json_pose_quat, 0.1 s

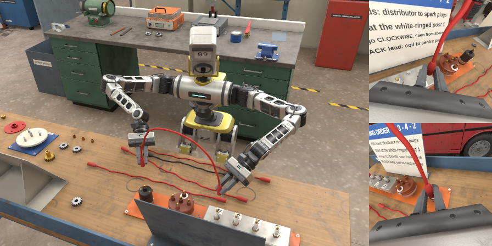R 582 -101 191, 78 35 -52, 42 -91 1, 17. L 621 241 178, 68 -53 -51, -62 -79 1, 17. Base. Camera 1431 411 1070, -76 -29 -58, -33 94 -3
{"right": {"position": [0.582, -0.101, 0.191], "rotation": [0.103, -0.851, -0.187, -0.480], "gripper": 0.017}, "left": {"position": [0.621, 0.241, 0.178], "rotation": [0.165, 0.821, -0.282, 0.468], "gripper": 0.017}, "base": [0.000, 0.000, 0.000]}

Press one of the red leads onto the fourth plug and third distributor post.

{"right": {"position": [0.609, -0.055, 0.188], "rotation": [0.083, -0.856, -0.154, -0.487], "gripper": 0.000}, "left": {"position": [0.632, 0.243, 0.176], "rotation": [0.157, 0.823, -0.271, 0.474], "gripper": 0.000}}
